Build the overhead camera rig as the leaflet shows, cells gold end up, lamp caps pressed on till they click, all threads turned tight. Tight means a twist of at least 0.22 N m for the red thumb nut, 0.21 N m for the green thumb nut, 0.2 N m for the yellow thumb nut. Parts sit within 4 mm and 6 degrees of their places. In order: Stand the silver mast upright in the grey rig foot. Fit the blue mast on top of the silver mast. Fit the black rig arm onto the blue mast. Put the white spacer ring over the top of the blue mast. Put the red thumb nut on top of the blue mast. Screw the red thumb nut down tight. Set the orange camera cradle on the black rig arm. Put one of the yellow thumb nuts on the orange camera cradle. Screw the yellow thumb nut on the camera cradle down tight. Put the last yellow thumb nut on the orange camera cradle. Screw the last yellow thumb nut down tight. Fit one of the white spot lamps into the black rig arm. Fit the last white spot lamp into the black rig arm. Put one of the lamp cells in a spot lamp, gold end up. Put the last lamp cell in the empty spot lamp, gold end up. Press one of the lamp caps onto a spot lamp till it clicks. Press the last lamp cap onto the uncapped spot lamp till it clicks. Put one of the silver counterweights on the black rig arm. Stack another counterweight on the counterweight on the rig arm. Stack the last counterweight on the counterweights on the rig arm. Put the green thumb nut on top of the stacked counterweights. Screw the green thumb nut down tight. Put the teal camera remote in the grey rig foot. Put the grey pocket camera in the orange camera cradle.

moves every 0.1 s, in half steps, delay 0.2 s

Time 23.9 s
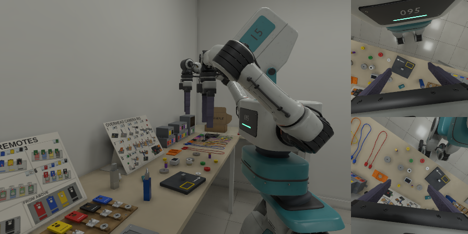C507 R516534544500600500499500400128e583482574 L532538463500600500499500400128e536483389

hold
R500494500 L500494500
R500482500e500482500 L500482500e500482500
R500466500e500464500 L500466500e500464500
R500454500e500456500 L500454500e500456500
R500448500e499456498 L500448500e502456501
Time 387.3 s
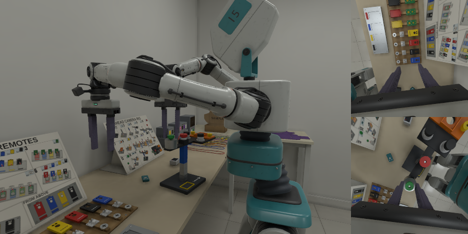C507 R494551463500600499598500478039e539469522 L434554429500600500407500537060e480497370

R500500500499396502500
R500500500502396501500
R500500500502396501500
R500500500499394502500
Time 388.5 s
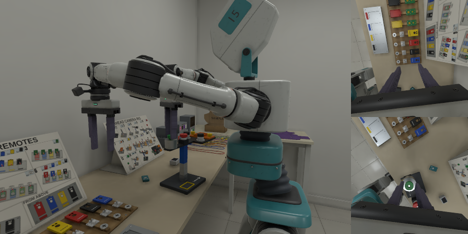C507 R494551463500600499448501585039e531486529 L434554429500600500407500537060e480496370

R500500500502394501500
R500500500502396501500
R500500500500396500500
R500500500500394500500
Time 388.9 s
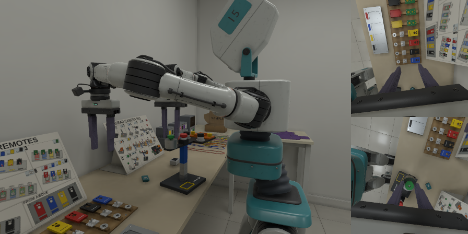C507 R494551463500600499402500522039e529491529 L434554429500600500407500537060e480496370

R500500500499394502500
R501500498499396502500
R500500500502396501500
R500502500502394501500
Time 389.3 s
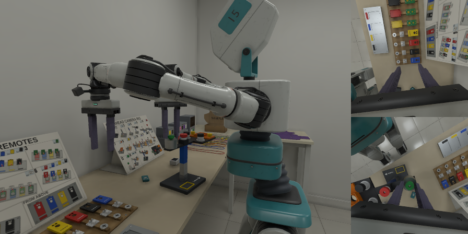C507 R494551463500600499417499445039e528495530 L434554429500600500407500537060e480496370

R500500500502394501500
R500500500500396500500
R500500500499396502461
R499500502499396502500
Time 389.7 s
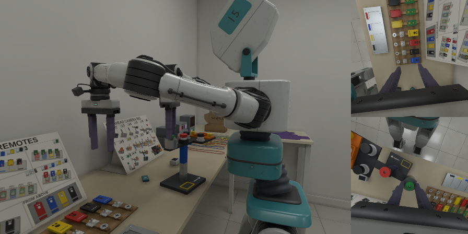C507 R494551463500600499482499402039e527498529 L434554429500600500407500537060e480496370

R500500500502402501500
R500500500502438501500
hold
hold
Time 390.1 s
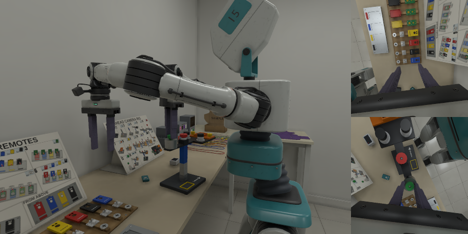C507 R494551463500600499556499417027e526501529 L434554429500600500407500537060e480496370

hold
hold
hold
R500500500500544500500
R500500500500590500500e504484501
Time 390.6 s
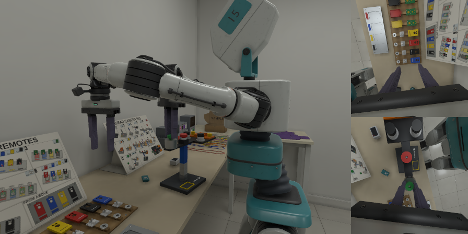C507 R494551463500600499563499423027e526501529 L434554429500600500407500537060e480496370

R500500500500604500500
R500500500501604498500
R500500500499604498500
R500500500498606499500
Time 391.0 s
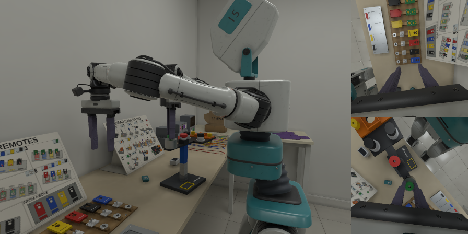C507 R494551463499600499515499401027e527499529 L434554429500600500407500537060e480497370

R500500500498606499500
R500500500498606499500
R500502500498606499500
R500502500498604499500
